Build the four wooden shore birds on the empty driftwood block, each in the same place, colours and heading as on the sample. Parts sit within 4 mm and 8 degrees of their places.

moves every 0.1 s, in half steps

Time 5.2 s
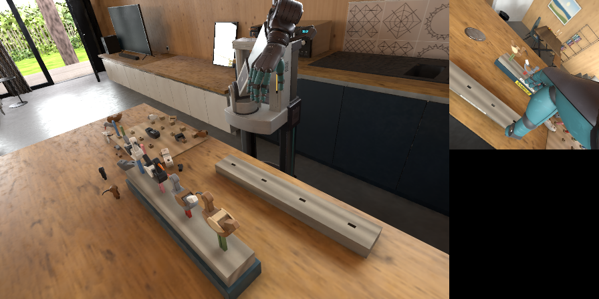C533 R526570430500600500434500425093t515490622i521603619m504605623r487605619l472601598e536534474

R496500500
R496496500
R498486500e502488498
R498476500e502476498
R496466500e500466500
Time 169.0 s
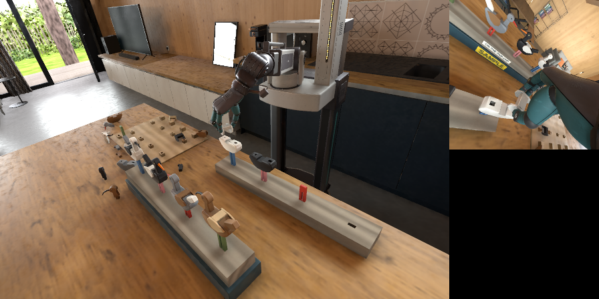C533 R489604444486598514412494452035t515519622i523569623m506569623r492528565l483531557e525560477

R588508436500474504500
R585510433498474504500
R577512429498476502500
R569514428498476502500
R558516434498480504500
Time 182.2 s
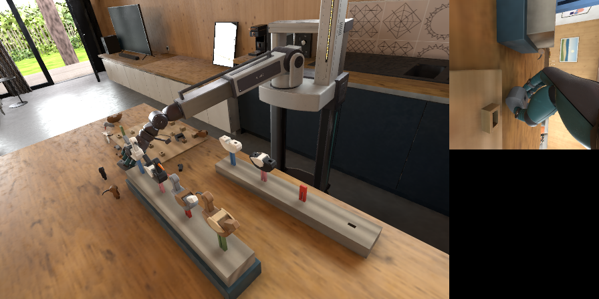C533 R379648465436575517474501403026t515525622i524566623m506566623r491531575l482531566e436604496

Rt502513496i499492498m500493498r500499496l502500496
Ri499491498r500499496l501500496
Rr500499496l501499496
Rt501513497m500494498r500499496l500499496
Rr500499496l500500496
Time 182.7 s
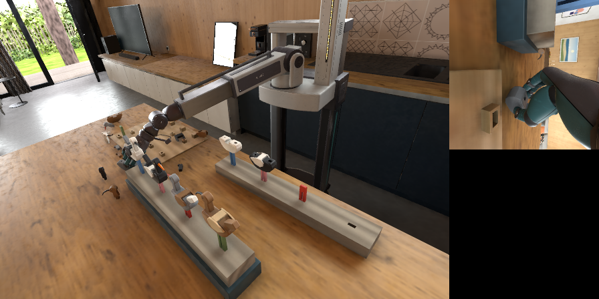C533 R379648465436575517474501403026t515525622i524565623m506566623r491529570l483531560e436604496

R500494500i499492499m500495498r500499496
R500486500t501513497i499493499r500500496l501500498
R500474500
R500462500t501512497r500500497
R500466500r500500497
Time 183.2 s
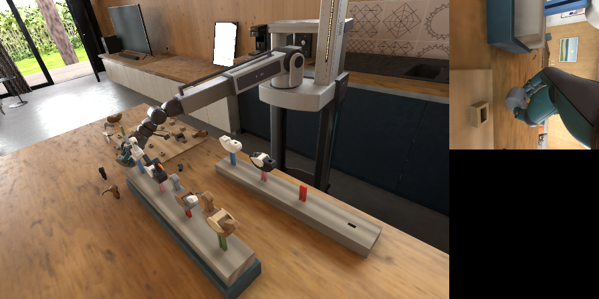C533 R379641465436575517474501403026t515525622i524565623m507566623r492528566l484531557e436599496

R498484500
hold
R500500500r500501497
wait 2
R516484499500496500500
R538468499500488500500
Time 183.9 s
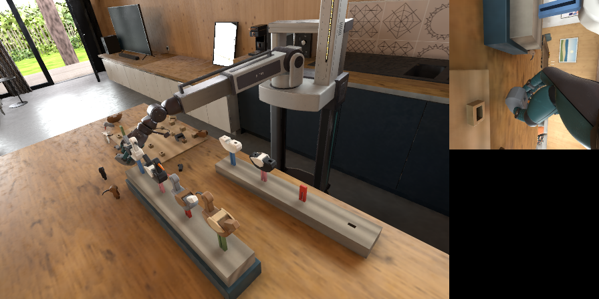C533 R380639464436575517476501403026t515525622i524565623m507566623r492529564l484531556e437596497

R568466500500480500500
R590470500500474500500
R602474497500470500500
R605474493500468498500
R605472487500464498500
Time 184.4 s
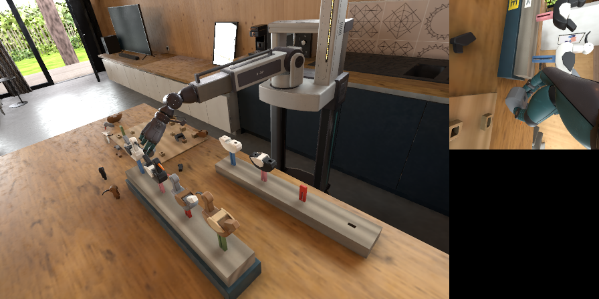C533 R404631463434575500500501400026t515525622i524565623m507566623r492529564l483531556e456589504

R601472483500462498500
R596474478500462498500
R590474474498460498500
R584474469498460498500
R580474469500462500500
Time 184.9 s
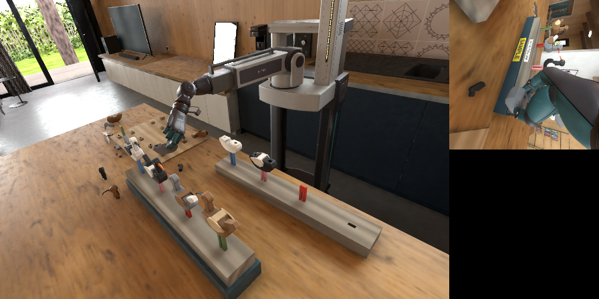C533 R431623456438575476536500407026t515525622i524565623m507566623r492529564l483531556e470583507

R578474469500462498500
R578472467500460498500
R578472467500460498500
R578474467500460498500
R576474467498460498500t502513497m500496499l500500501
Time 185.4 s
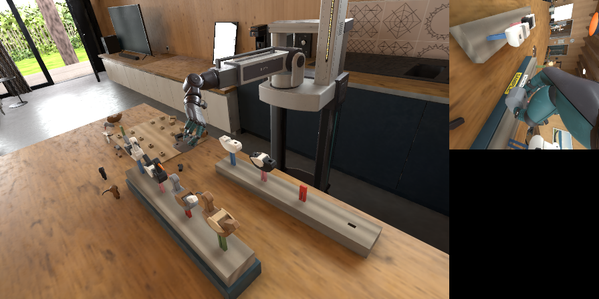C533 R454615447450575456567501426026t515525622i524565623m507566623r492529564l483531556e477576504

R576472467498460498500
R578472467500460498500
R576472469500460498500
R574474467500460498500
R576474467500460498500
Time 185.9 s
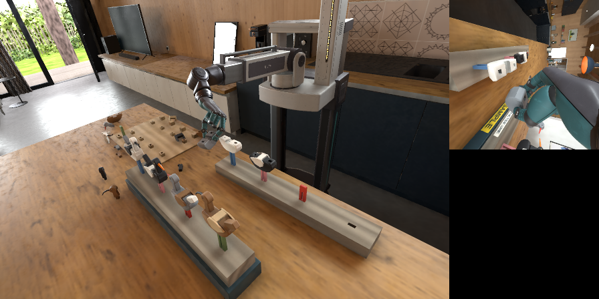C533 R476607438470575441589500455026t515525622i524565623m507566623r492529564l483531556e483570495

R574476467500462498500
R574480467500460498500
R574490467500460498500
R574498467500460498500
R574502467500460498500
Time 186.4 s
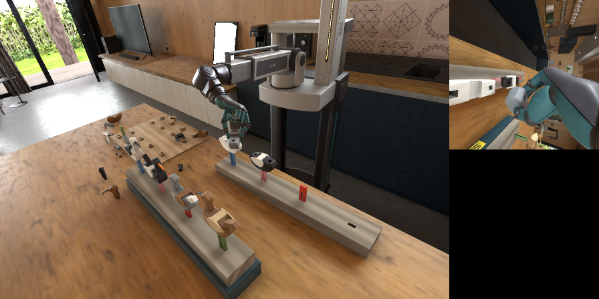C533 R498604429494575434599500490026t515525622i524565623m507566623r492529564l483531556e489567481

R572504465500460498500
R572504465500460498500
R570504465500462498500
R571506461500462498500
R567510454500460498500
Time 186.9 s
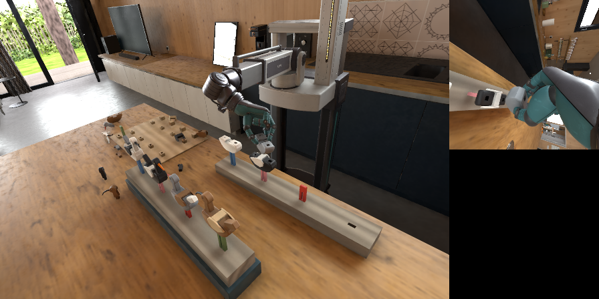C533 R519605419518575436596499526026t515525622i524565623m507566623r492529564l483531556e497568463

R560514446500460500500t503513497
R556518436500462500500
R555528427500462498500
R551534423500464498500
R543534429500470500500
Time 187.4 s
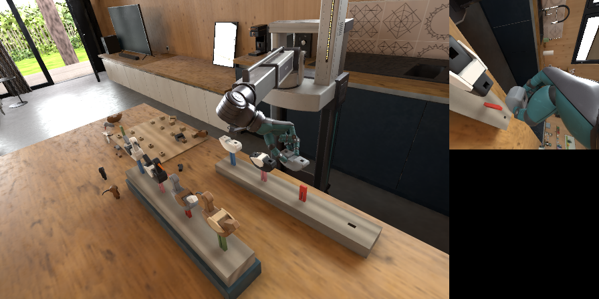C533 R535611404539575446582498557026t516524622i524565623m507566623r492529564l483531556e505573432

R534532444500476500500
R518534471
R505532490500496500500
R498520500
hold
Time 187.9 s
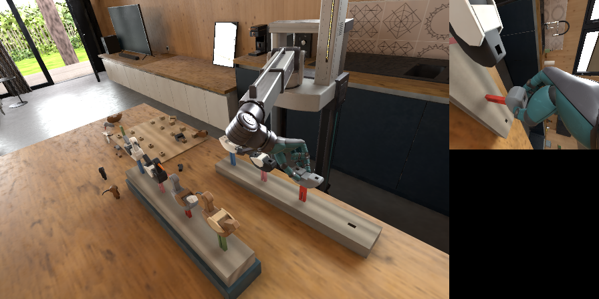C533 R542620394546575453573498568026t516524622i524565623m507565623r492529564l483531556e509580420

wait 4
R498498502
hold
hold
R496502502496498500500t501513496
R496506502494498500500
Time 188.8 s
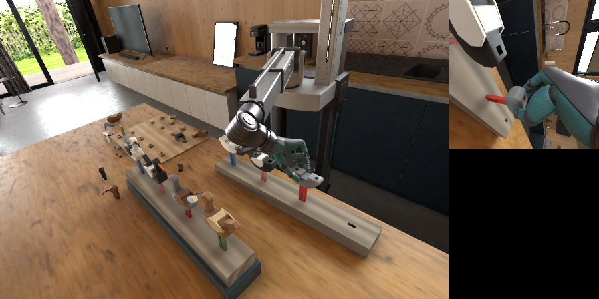C533 R542620394546574452573499569026t516524622i524565623m507565623r492529564l483531556e508580420

R496506502
R498506502
R498508500500498500500
R498508500
R498508502
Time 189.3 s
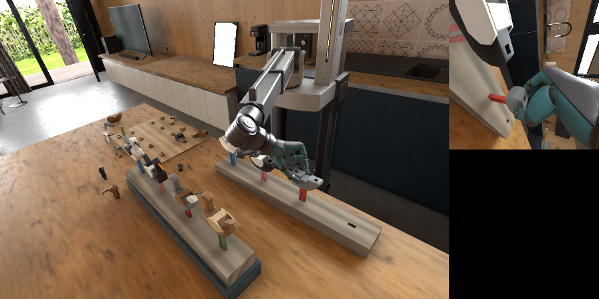C533 R542622394547574451572500570026t516525622i524565623m507566623r492529564l483531556e508582420

R498506502
R498504502
hold
hold
hold
R498502500
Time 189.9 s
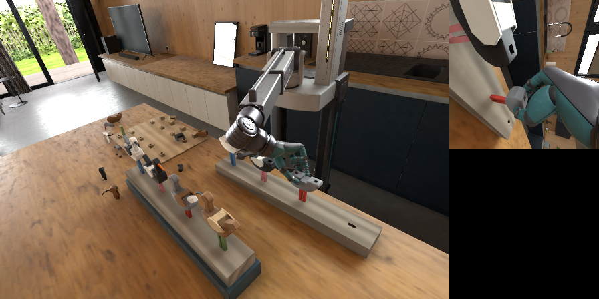C533 R542624394547574451572500569026t516525622i524565623m507566623r492529564l483531556e508583421

R498506500
R498506500
R498506502
R498506502
R498506502
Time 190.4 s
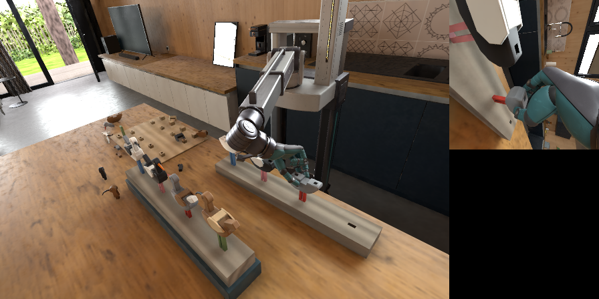C533 R542626394547574451572500569026t516525622i524565623m507566623r492529564l483531556e508585421

hold
R498500500
hold
hold
Rt501510497i499495499m500497499r500500499
Rt500503500i500498500m500499500
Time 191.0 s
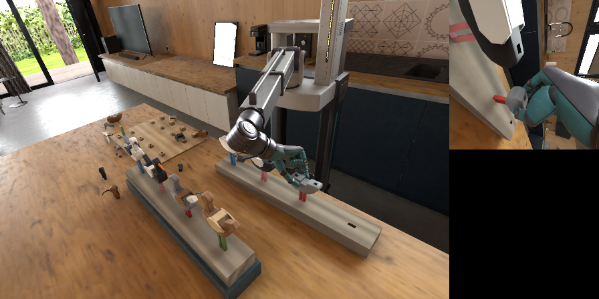C533 R542626394547574451572500569026t515524622i524565623m507566623r492529564l483531556e508586421

Rt500499500i500501500m500501500r499500500l499500500
Rr499500500l500500499
Ri500501500m500501500r500500499l501500500
Rt500499500i500501500m500501500r501500500l501500500
Rt500497500i500503500m500503500
Rt500494500i500509500m500508500r500500503l500501504
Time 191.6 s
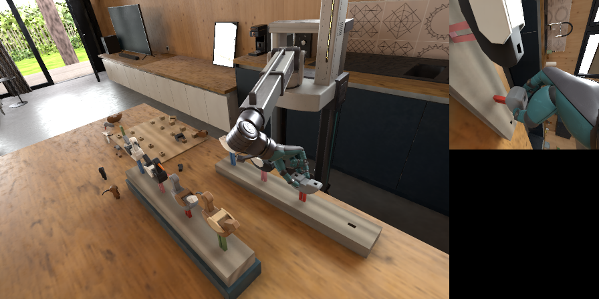C533 R542626394547574451572500569033t515521622i524568624m507569623r493529564l483531556e508586421

Rt500492500i500513500m500510500r499499506l500500505
Rt500491500i500512499m499511500r499501509l500501510
Rt500495500l500500505
Rt500499500r500501505l500501508
R498498502r500501503l500501506
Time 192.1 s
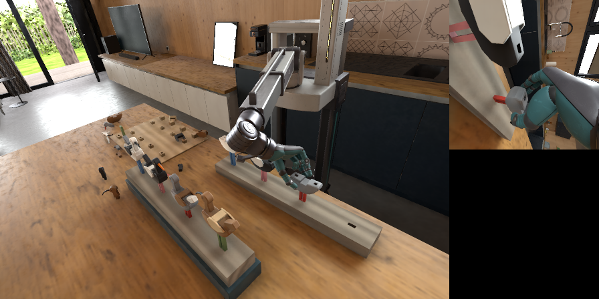C533 R542626394547574451572500569053t515513622i524582623m506581623r492530575l482531566e508586421

R498490502i499500500r500501503
R498480500
R498472500r500501501l500501502
R500464504
R505448516506504504500
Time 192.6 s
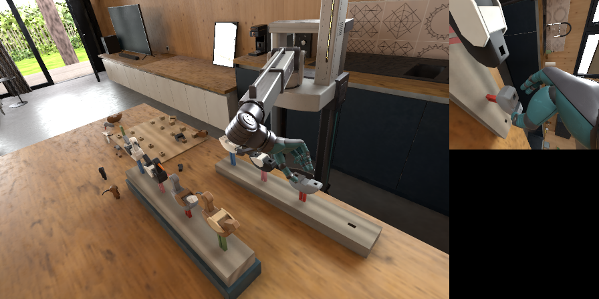C533 R542620394547574452572500569053t515513622i523581623m506581623r492531578l482532570e508581421

R510434527509506509500
R514436533511506511500
R514446533511506509500
R509468521508504505500
R502488506
